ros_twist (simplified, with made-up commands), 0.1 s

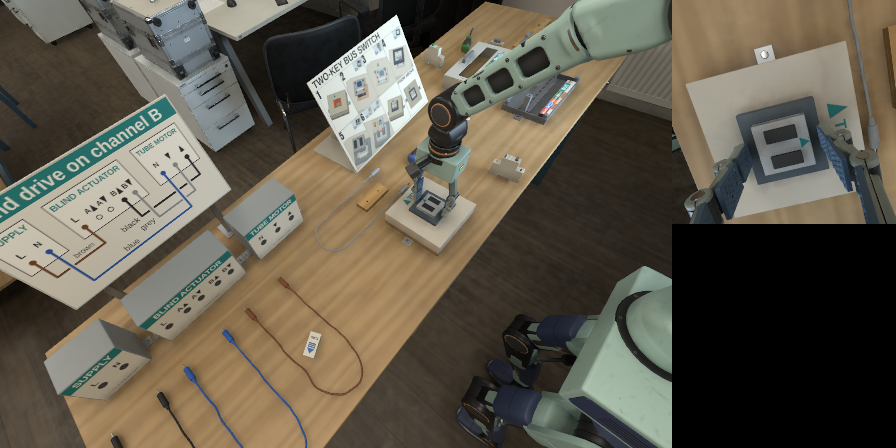R 500 -65 80, -1 1 -100, 100 2 -1, 72. Base. Camera 284 413 743, 45 -34 -83, -72 -68 -12

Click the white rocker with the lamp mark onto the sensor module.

twist: {linear: {x: 0.001, y: 0.000, z: 0.062}, angular: {x: 0.00, y: 0.00, z: 0.00}}
gripper: {position: 0.072}
cmd_vel: {linear: {x: 0.000, y: 0.000}, angular: {z: 0.00}}
